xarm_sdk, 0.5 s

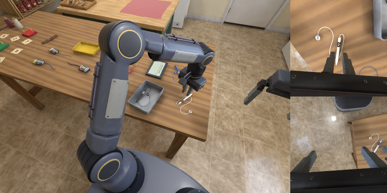R 403 -208 262, 0 0 -100, 0 100 0, 110. L 502 38 83, 0 0 -100, 39 92 0, 17. Camera 37 32 624, 52 26 -81, 45 -89 0
right.set_servo_cartesian([403.0, -208.1, 262.1, -180.0, -0.1, -179.9])
right.set_gripper_position(850)
left.set_servo_cartesian([502.4, 37.7, 82.7, -179.9, 0.0, 156.9])
left.set_gripper_position(134)

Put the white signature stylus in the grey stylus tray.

right.set_servo_cartesian([403.2, -208.0, 262.0, -180.0, -0.1, -179.9])
left.set_servo_cartesian([516.7, 31.6, 19.3, -180.3, 0.0, 155.2])
left.set_gripper_position(181)
